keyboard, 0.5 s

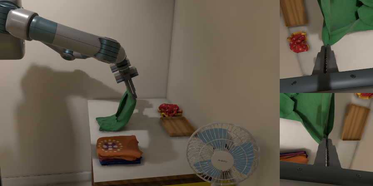R -5 516 1490, 37 93 8, 90 -38 19, 4. L -55 517 1726, 38 92 8, -90 38 -19, 3. Base. Camera 1539, 2 32 95, 100 -5 0

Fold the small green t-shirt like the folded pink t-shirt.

R> a19 r64 s6 l1 z2 L> a20 r63 s3 l1 x3
